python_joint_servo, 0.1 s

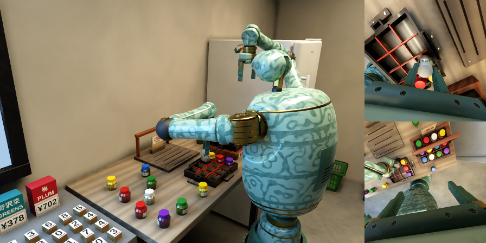R joints 147 40 -85 105 -100 145 -161, 332 -170 451, 0 0 -100, 0 -100 0, 110. L joints 89 23 -86 114 119 -115 2, 401 48 95, 0 0 -100, 80 -60 0, 34. Torso joints 283. Base. Camera -373 994 642, 67 -67 -31, -70 -71 1
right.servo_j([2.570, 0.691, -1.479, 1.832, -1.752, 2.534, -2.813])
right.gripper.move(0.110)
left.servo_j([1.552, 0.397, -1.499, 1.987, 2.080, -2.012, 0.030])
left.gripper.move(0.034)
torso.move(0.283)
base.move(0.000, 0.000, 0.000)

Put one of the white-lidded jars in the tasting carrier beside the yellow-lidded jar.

left.servo_j([1.536, 0.396, -1.503, 1.981, 2.060, -2.007, 0.022])
left.gripper.move(0.027)
